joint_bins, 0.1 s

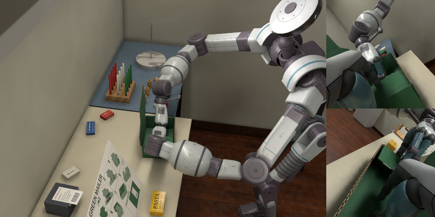R joints 87 44 -82 99 88 -41 -35, 701 -44 827, 12 10 -99, 19 97 12, 13, tips 21 35 153, 23 82 155, 9 55 93. L joints 72 34 -47 79 111 -78 -75, 723 85 880, -7 -38 -92, 18 91 -38, 36, tips 21 -19 153, 21 -97 155, 9 -54 93. Torso joints 466. Base. Camera 1009 1578 2243, -16 -79 -60, -99 17 3

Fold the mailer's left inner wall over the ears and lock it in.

128 128 128 128 128 128 128 44 128 128 128 128 128 128 128 128 128 130 129 125 131 122 129 132 42 128 126 128 128 130 128 128 128 128 128 128 128 128
